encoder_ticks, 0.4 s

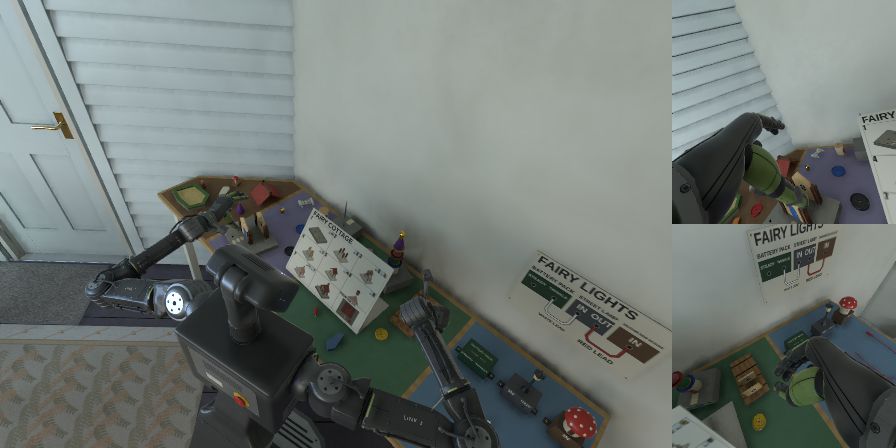R joints 93 81 -78 134 62 -87 131, 444 -318 1121, 47 39 -79, 41 -89 -19, 6, tips 15 37 124, 24 57 126, 6 57 125, -10 40 66, -21 39 60. L joints -39 64 48 133 37 -40 57, 448 413 1125, 66 -13 -74, -74 -27 -61, 96, tips 15 12 123, 24 -106 124, 6 -106 126, -10 -40 66, -22 -39 59. Torso joints 464. Base. Camera -289 -357 2102, 64 33 -70, 52 -85 7
3105,2972,1165,3567,2749,1059,3542,6,15,37,124,24,57,126,6,57,125,-10,40,66,-21,39,60,1610,2777,2597,3560,2471,1589,2695,96,15,12,123,24,-106,124,6,-106,126,-10,-40,66,-22,-39,59,464,0,0,2048

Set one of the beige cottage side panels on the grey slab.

3109,2956,1167,3570,2750,1042,3554,6,15,36,124,24,57,126,6,57,126,-10,40,66,-21,39,60,1603,2773,2601,3547,2481,1602,2684,96,15,12,123,24,-106,125,6,-105,126,-10,-40,66,-21,-39,59,464,-21,-75,1924
